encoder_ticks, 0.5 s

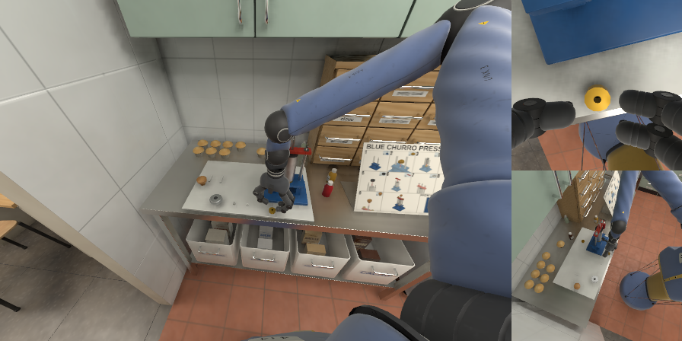R joints 121 39 -130 133 -61 5 -55, 560 -203 56, -1 0 -100, -61 -79 1, 36, tips 0 -30 158, 15 28 160, -15 28 160. Torso joints 706. Base. Head -14 40. Camera 139 -27 631, 74 -18 -65, -24 -97 0
3422,2486,571,3559,1358,2105,1422,36,0,-30,158,15,28,160,-15,28,160,706,0,0,2048,1889,2503

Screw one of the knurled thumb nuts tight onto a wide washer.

3391,2495,593,3556,1340,2087,1418,36,0,-30,158,15,29,160,-15,29,160,708,0,0,2048,1889,2503
